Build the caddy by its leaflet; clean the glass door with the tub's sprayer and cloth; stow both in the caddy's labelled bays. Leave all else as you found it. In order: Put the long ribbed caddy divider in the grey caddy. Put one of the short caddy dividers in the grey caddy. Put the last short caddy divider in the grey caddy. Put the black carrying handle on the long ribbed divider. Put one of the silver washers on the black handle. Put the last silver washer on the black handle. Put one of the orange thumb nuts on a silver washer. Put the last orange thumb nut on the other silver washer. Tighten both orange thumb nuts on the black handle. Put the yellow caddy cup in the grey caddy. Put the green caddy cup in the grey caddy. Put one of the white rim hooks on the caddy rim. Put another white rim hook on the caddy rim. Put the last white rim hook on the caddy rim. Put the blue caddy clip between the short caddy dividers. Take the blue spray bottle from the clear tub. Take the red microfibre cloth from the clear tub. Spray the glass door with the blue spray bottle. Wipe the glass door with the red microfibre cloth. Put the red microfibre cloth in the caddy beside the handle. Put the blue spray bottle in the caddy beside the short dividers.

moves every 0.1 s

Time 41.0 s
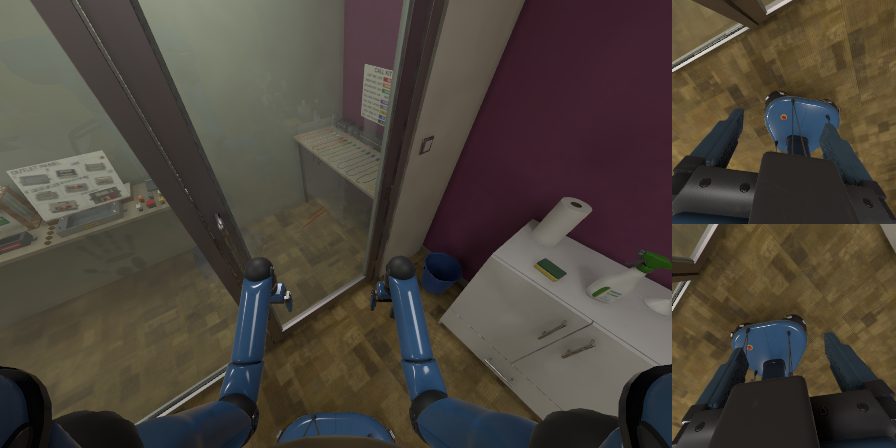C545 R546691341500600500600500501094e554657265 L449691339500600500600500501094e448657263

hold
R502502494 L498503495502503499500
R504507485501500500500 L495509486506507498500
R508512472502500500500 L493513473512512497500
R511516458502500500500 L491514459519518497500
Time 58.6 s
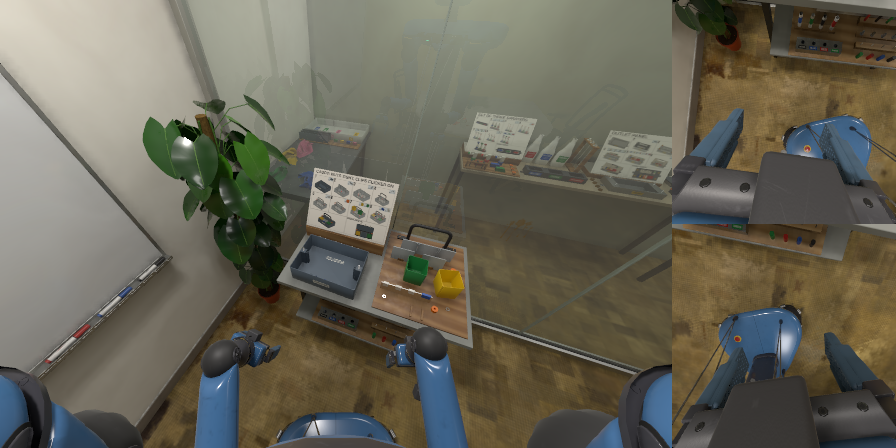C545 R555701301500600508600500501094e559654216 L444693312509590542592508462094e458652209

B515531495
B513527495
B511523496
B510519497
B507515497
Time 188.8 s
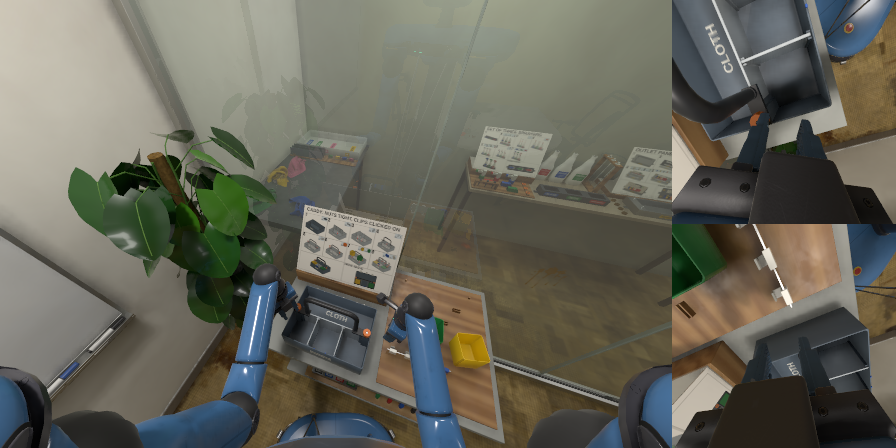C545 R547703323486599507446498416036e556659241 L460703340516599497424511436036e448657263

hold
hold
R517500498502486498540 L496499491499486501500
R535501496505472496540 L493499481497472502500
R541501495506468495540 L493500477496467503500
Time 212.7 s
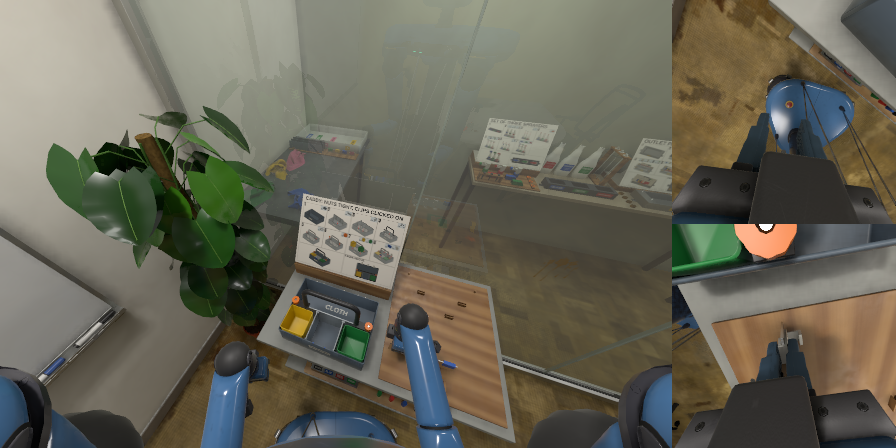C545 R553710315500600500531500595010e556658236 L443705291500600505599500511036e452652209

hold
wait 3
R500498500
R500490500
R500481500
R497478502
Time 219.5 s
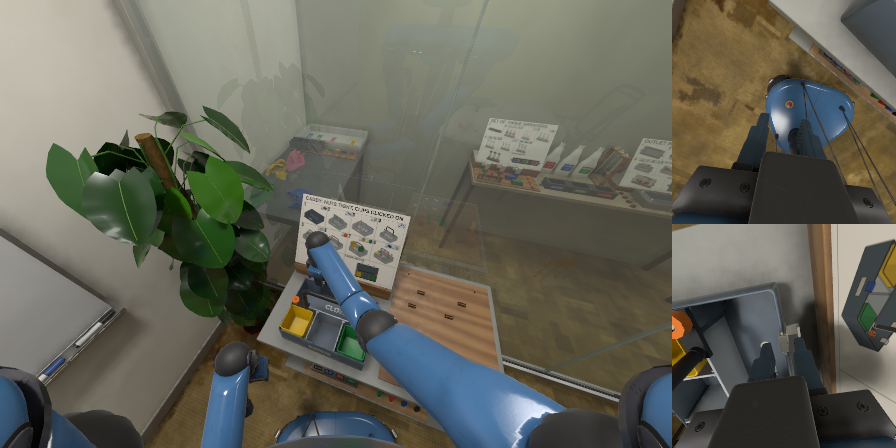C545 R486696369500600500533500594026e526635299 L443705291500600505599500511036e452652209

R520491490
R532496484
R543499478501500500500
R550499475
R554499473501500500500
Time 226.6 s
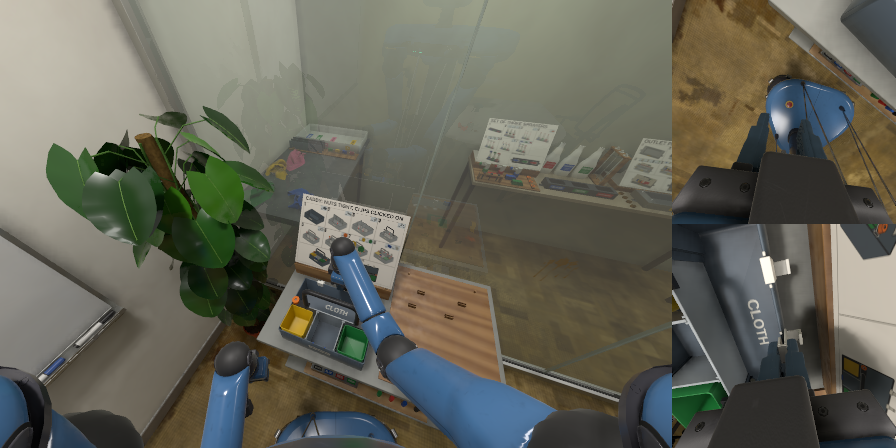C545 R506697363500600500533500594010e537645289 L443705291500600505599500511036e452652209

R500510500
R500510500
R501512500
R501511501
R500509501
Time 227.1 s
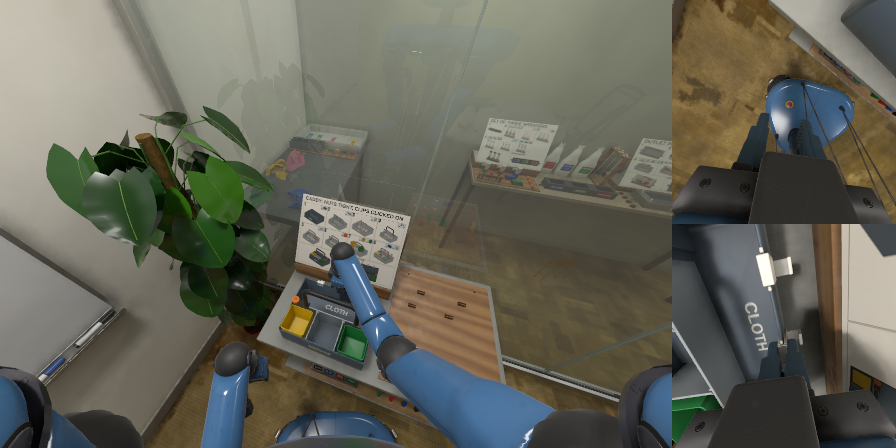C545 R506702363500600500533500594010e537646289 L443705291500600505599500511036e452652209

R500510501500500500500
R500512501
R501512501
hold
R501509501
R501505501
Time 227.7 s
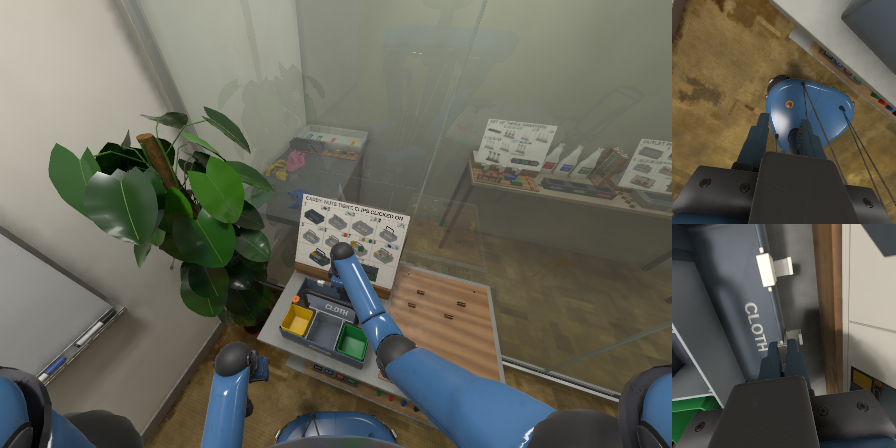C545 R506703363500600500534500594010e537645290 L443705292500600505599500511036e452652210

R501502501
R501500501
hold
R500500501
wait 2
R500500501500500500516
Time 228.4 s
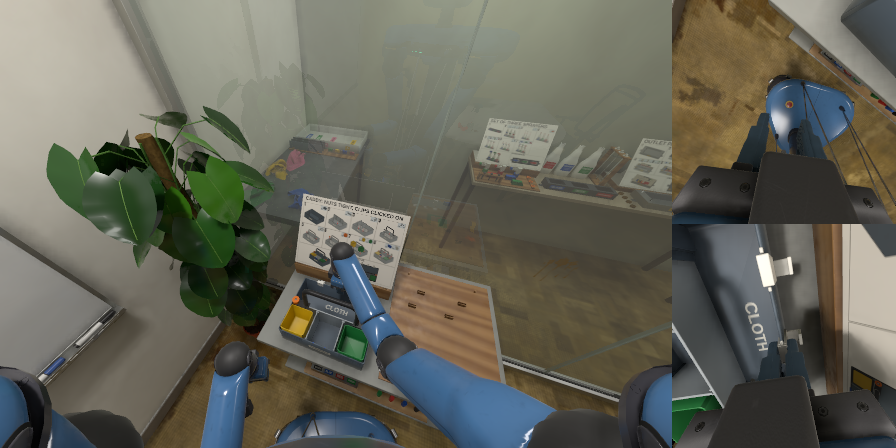C545 R506702363500600500534500594010e537645289 L443705291500600505599500511036e452652209

hold
hold
hold
hold
hold
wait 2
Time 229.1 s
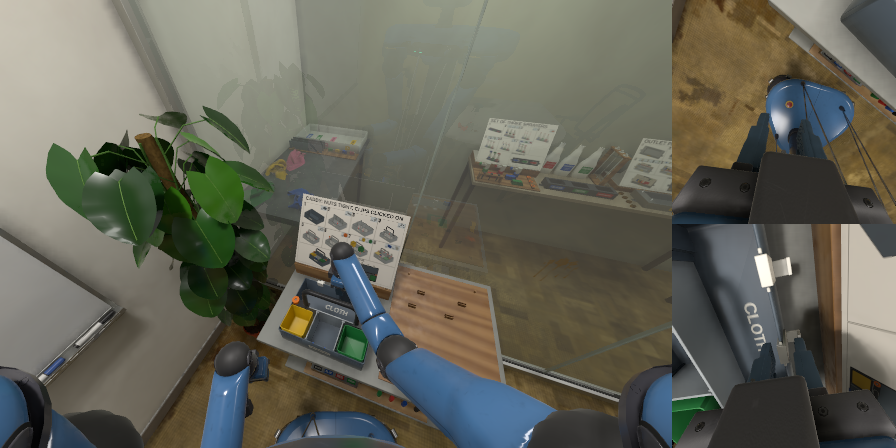C545 R506702363500600500534500594026e537645289 L443705291500600505599500511036e452652209

R500494500
R501485500
R502481498
R505484496500500501500
R513490489
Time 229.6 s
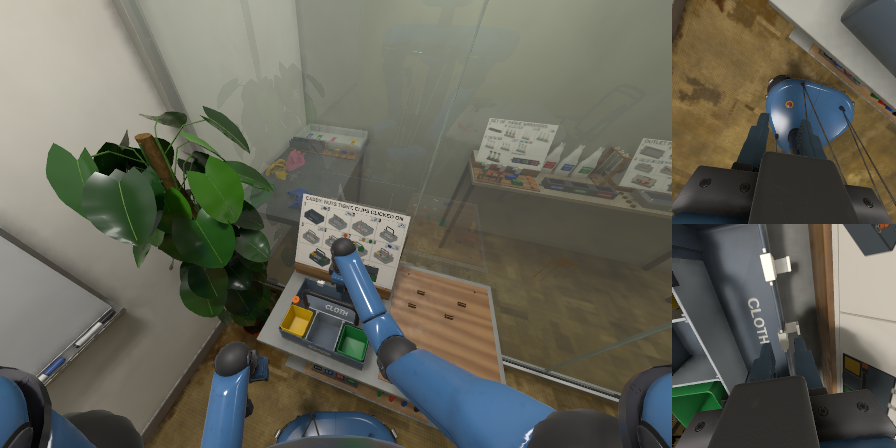C545 R507696362500600500534500594026e538646288 L443705291500600505599500511036e452652209

R525497480500500501500
R536502472500499501500
R544503466501499501500
R547503463501500502500
R547504462
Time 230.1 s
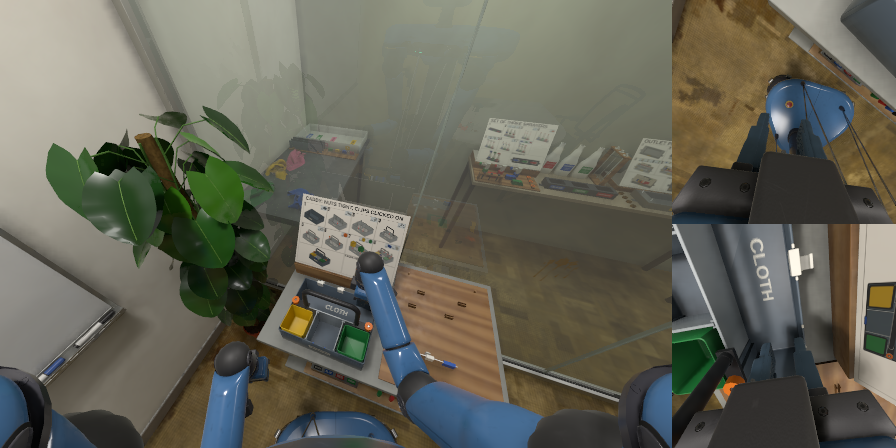C545 R527696347497600502533500594026e549655270 L443705291500600505599500511036e452652209

R547505462500499501500
R547505463500499501500
R547507463500500501500
R547508463500500501500
R547509463500499501500
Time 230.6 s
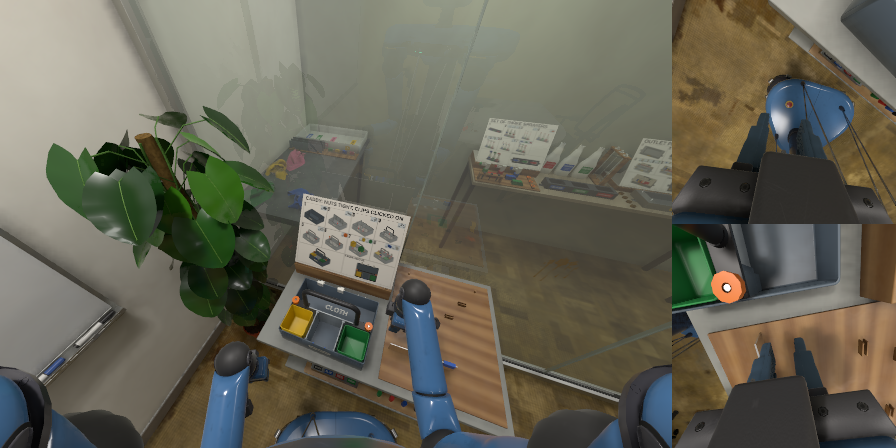C545 R553699326494600502532500595026e556659247 L443705291500600505599500511036e452652209

R547509463500499501500
R545509465500500501500
R539508469500500501500
R531507476
R522505484500500500500
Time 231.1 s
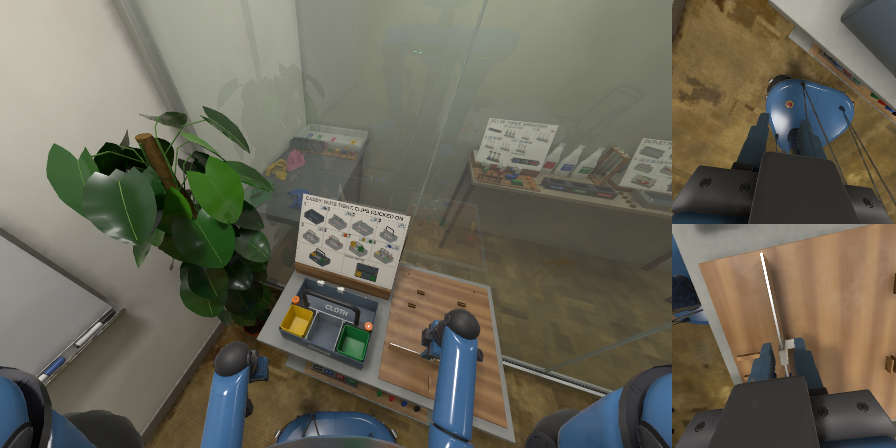C545 R575703309490599503532500595026e551658234 L443705291500600505599500511036e452652209

R512503491
R505501497
hold
hold
hold
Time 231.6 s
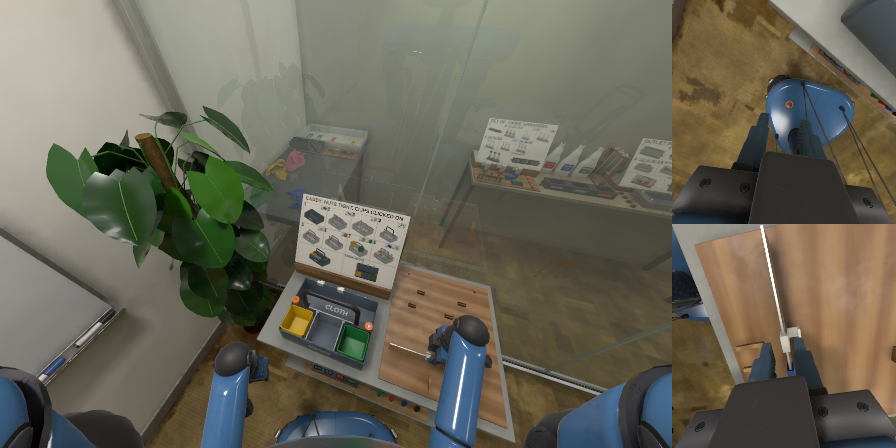C545 R578704306490599503532500595026e550658233 L443705291500600505599500511036e452652209

R501508501
R501515501
R501515500
R500512500
R500507500
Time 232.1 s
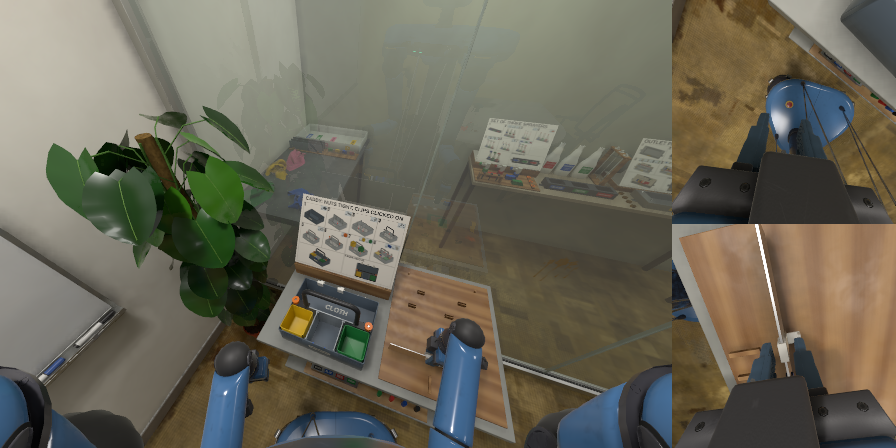C545 R579710307490599503532500595026e550658233 L443705291500600505599500511036e452652209

hold
hold
R500499500500500500474
hold
hold
hold
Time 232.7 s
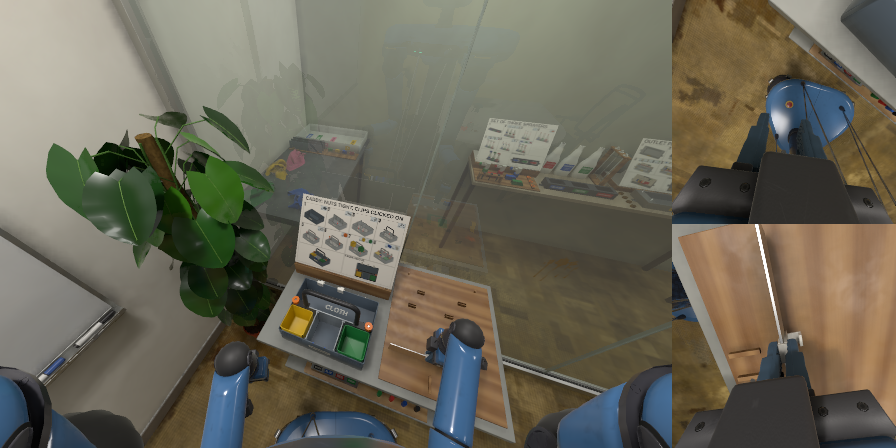C545 R579710307490600503532500595010e550658233 L443705291500600505599500511036e452652209

R500500500
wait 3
R500498500
R500490500
R500482500
R498480502
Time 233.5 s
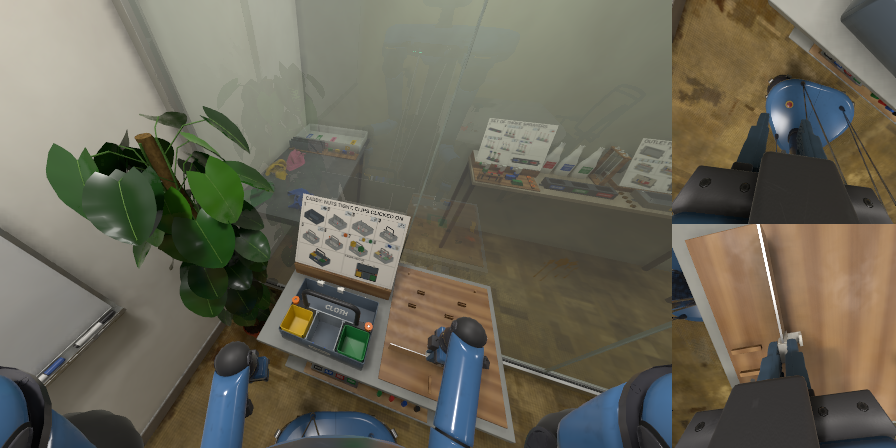C545 R579706307491600503532500595010e550658233 L443705291500600505599500511036e452652209

R494482505
R486486514501500500500
R476490523
R467489531501500500500
R462488537502500501500
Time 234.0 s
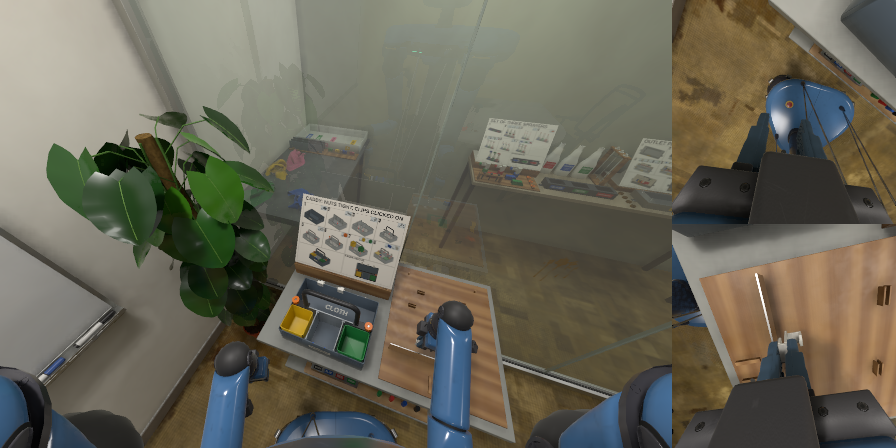C545 R568698316491600504532499595010e554658239 L443705291500600505599500511036e452652209

R459487539
R458487539501501501500
R459487539
R459488539
R459488538499500501500
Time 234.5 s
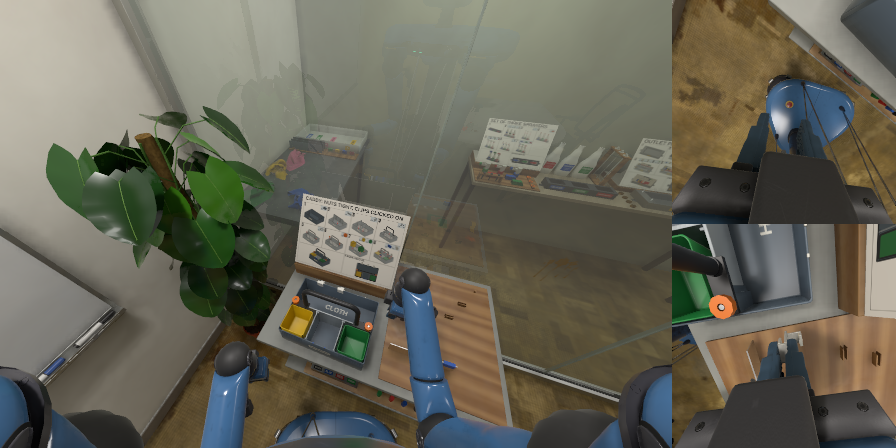C545 R546692337491599506533498594010e555658258 L443705291500600505599500511036e452652209

R459489537
R463490534499501500500
R469492529
R478496521
R486502514500500501500
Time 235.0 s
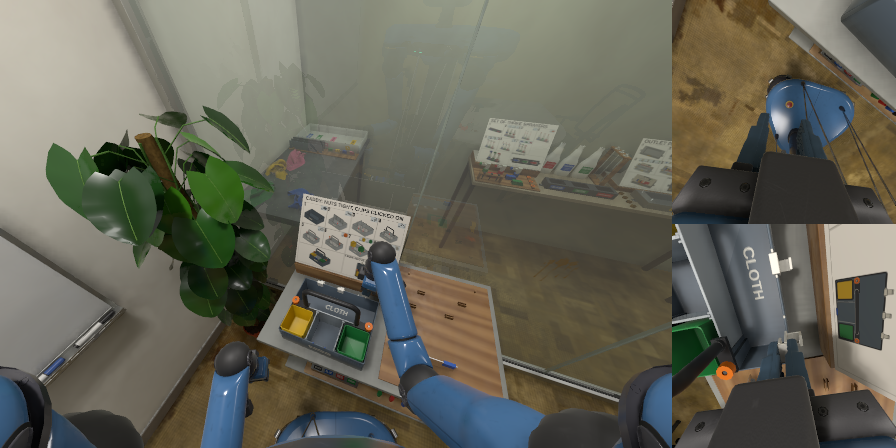C545 R528687354491600504533499594010e549653277 L443705291500600505599500511036e452652209

R493508507
R498510502500500500500
R500508499
hold
hold
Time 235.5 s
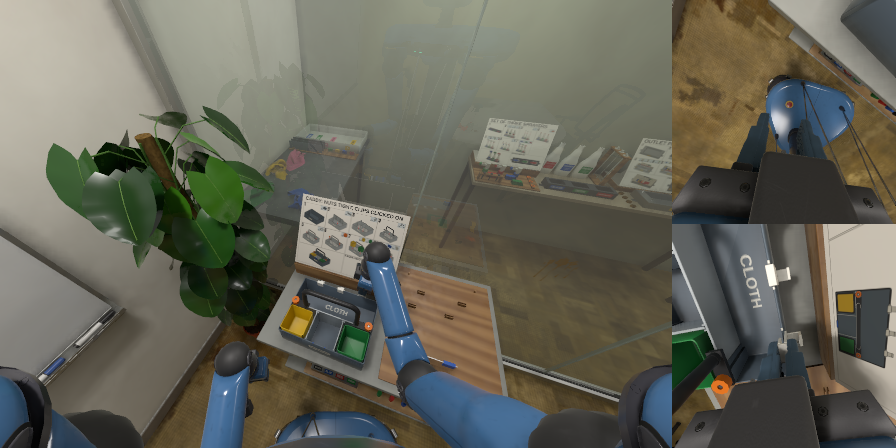C545 R525691356491600503533500594010e548652278 L443705291500600505599500511036e452652209

hold
R501500499
R501501499
R501501500
R500502500
R500507500
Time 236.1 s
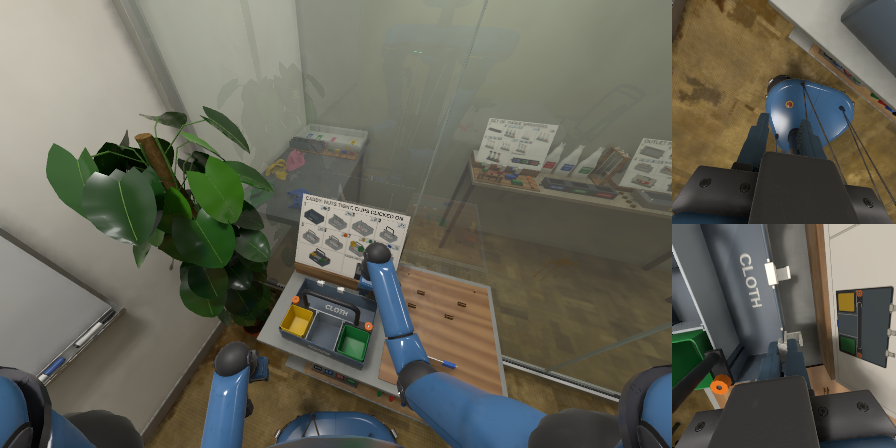C545 R526692355491600503533500594010e548652278 L443705291500600505599500511036e452652209

R500512499
R500513500
R500511500
R500510500
R500509500
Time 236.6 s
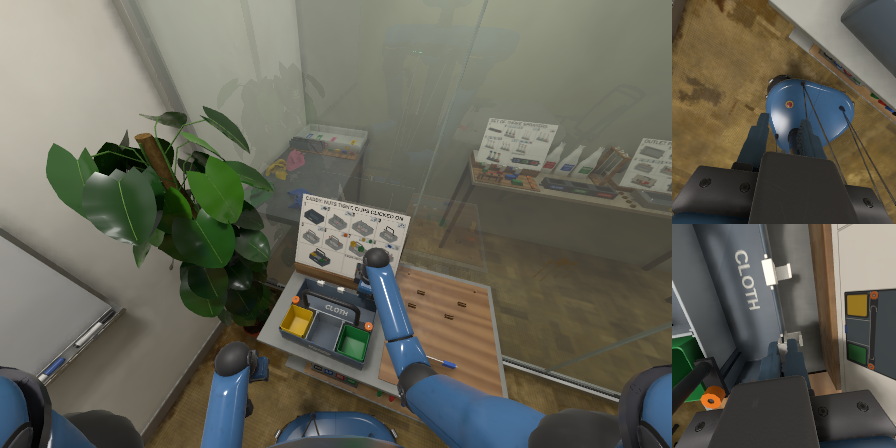C545 R526698355491600503533500594010e549653277 L443705291500600505599500511036e452652209

R500510500
R500512500
R501510500
R501508500
R501509500
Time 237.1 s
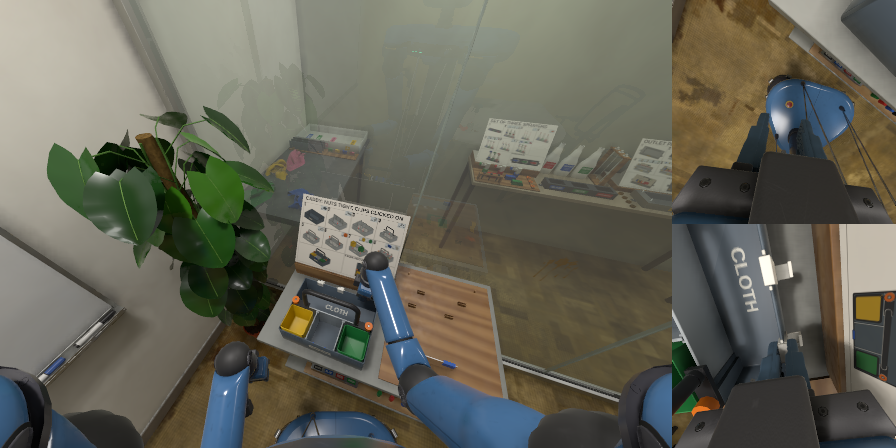C545 R526702356491599503533500594010e549653277 L443705292500600505599500511036e452652210

R501512500
hold
hold
R501509500
R501505500
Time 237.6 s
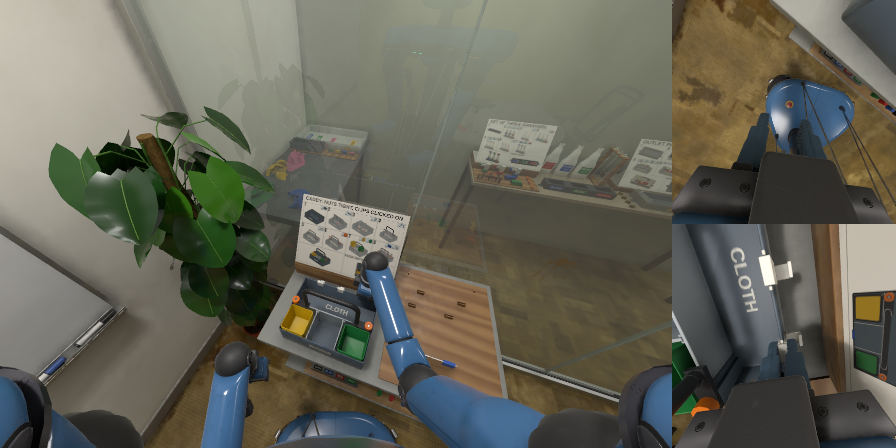C545 R526702356491599504533499594010e549653277 L443705292500600505599500511036e452652210

R501502500
R501500500
hold
hold
R500500500500501500516
hold
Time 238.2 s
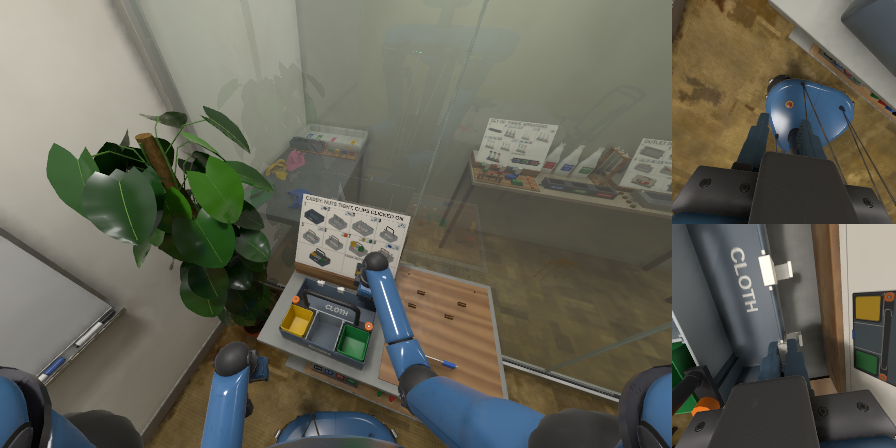C545 R526702355491599504534499594010e549653276 L443705291500600505599500511036e452652209

R501500500499500500500
hold
hold
hold
hold
hold
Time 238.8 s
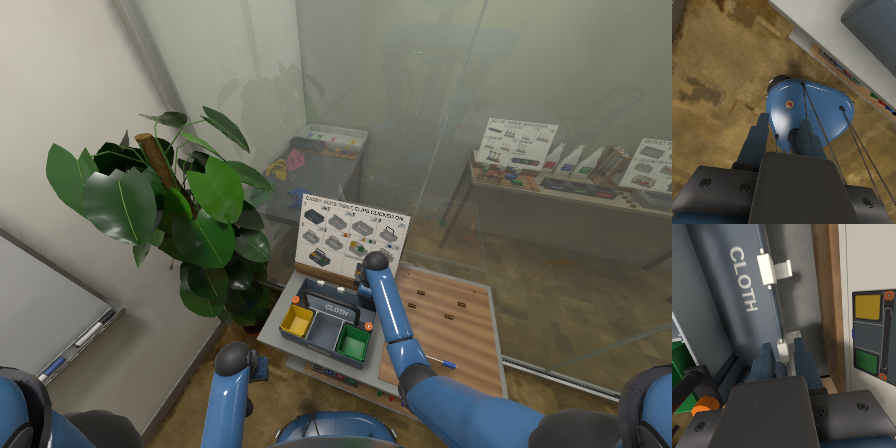C545 R526702355491600503534500594026e549653276 L443705291500600505599500511036e452652209

R500498500
R500491500
R500483500
R502482498
R506486495
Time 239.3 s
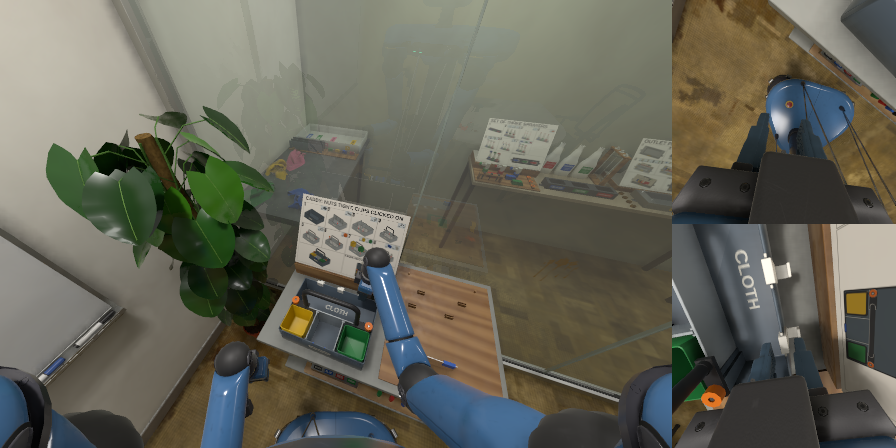C545 R526696355491600503534500594026e549653276 L443705291500600505599500511036e452652209

R515494487500500499500
R525502479
R536507472499499499500
R542509466499499498500
R544510464
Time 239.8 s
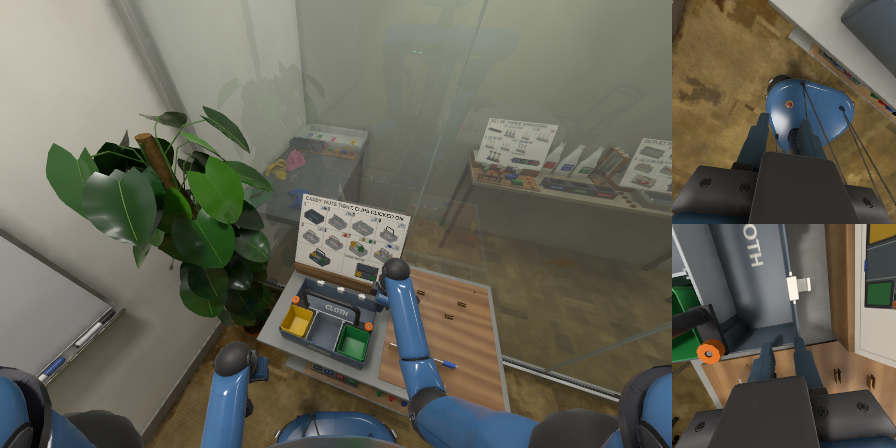C545 R542697343493600503533500594026e554657264 L443705291500600505599500511036e452652209

R544509464499500498500
R544508463499500497500
R544507464499499497500
R545506464
R545505464499499498500
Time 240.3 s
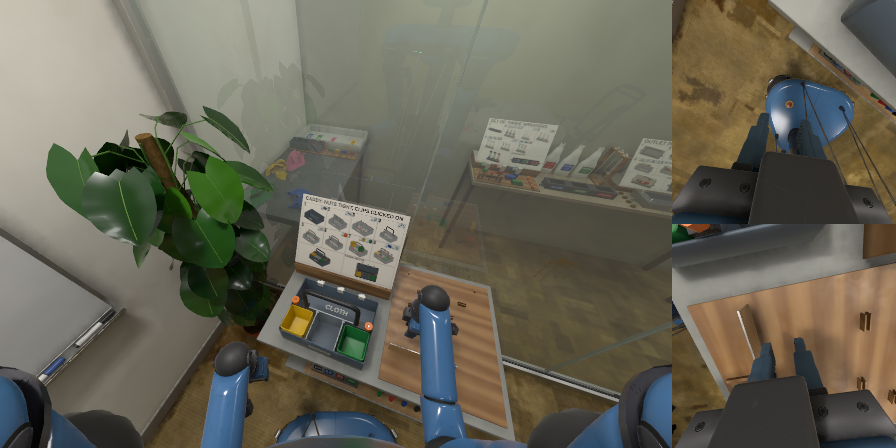C545 R566701323496600502532500595026e556659245 L443705291500600505599500511036e452652209

R545504463499499497500
R544503464499500497500
R539503468499500498500
R533503473499500498500
R525502482
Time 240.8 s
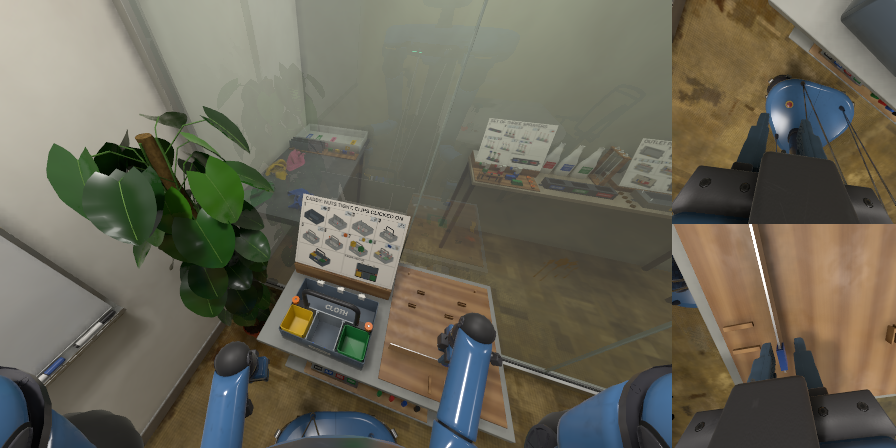C545 R588703305498600501532500595026e550658236 L443705291500600505599500511036e452652209

R516501489
R508501495
hold
R500500500500499499500
hold
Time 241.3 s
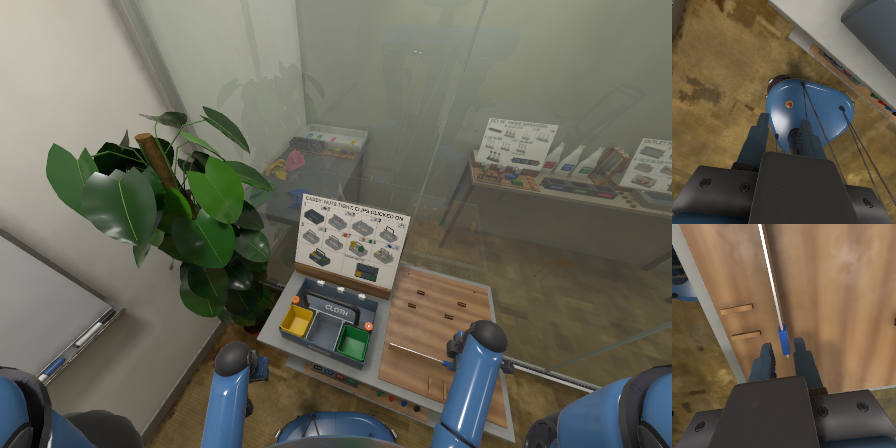C545 R593704302500600500531500595026e549658236 L443705291500600505599500511036e452652209

hold
R501507501
R501514501
R500515500
R500512500
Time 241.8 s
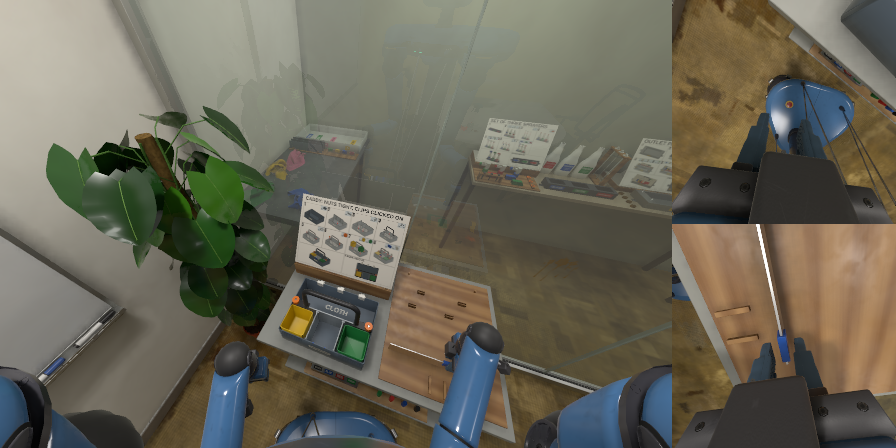C545 R593708302500600500531500595026e549658235 L443705291500600505599500511036e452652209

R500507500
hold
hold
hold
R500500500500500500474
hold
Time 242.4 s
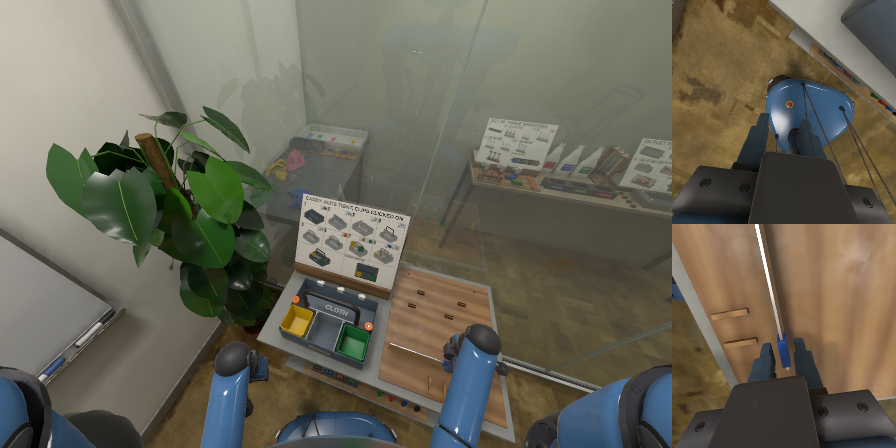C545 R593710302500600500531500595024e549658235 L443705291500600505599500511036e452652209

hold
hold
hold
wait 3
R500494500
R500485500
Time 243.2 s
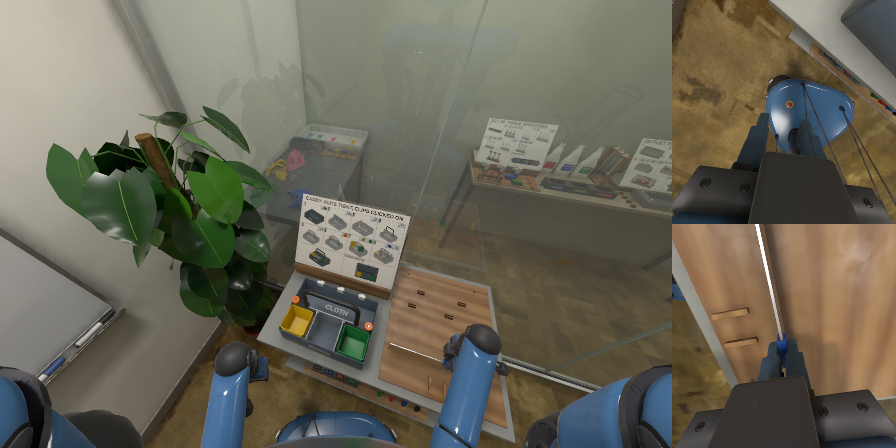C545 R593709302500600500531500595010e549658235 L443705291500600505599500511036e452652209

R498480500499500501500
R495481500497500502500
R485485501
R470490503
R456492505501501500500
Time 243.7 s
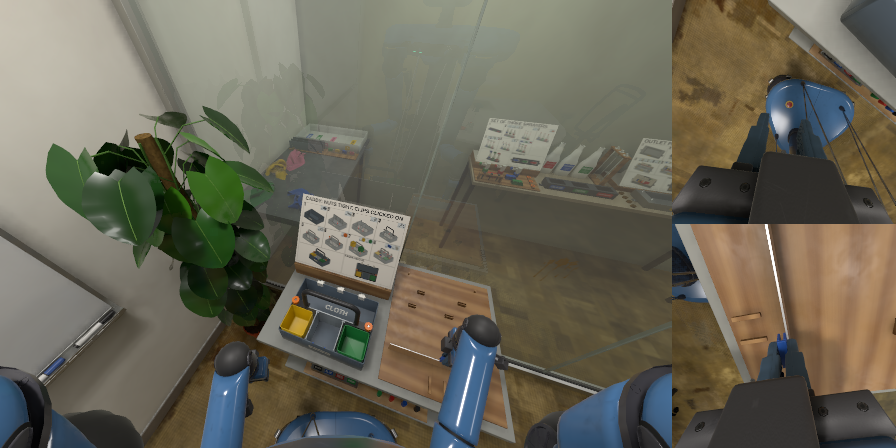C545 R585701302499600498531503595010e550658234 L443705291500600505599500511036e452652209

R446491506502501500500
R441490506503500501500
R441490507503500501500
R441491508502501501500
R440492508502501501500
